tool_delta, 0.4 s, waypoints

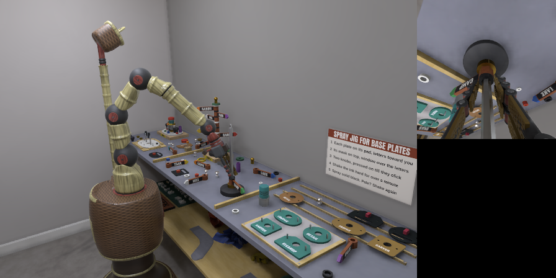R 93 658 1549, 41 91 -10, 25 0 97, 34. Base. Camera 761, -1 28 96, 100 5 0

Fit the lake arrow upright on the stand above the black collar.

R500500500500500500512 B500500500
